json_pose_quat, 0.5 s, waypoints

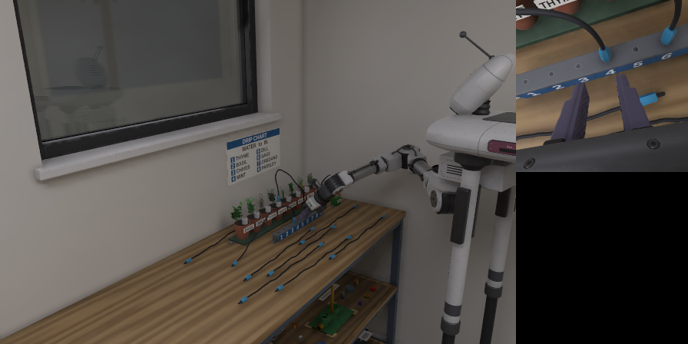R 792 153 948, 65 10 -75, 15 -99 -1, 30. Base. Camera -434 1386 1660, 75 -60 -28, -63 -77 -3
{"arm": {"position": [0.792, 0.153, 0.948], "rotation": [0.030, -0.933, -0.069, -0.352], "gripper": 0.030}, "base": [0.000, 0.000, 0.000]}

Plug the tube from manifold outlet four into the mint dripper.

{"arm": {"position": [0.726, 0.249, 0.987], "rotation": [-0.014, -0.979, 0.110, -0.174]}}
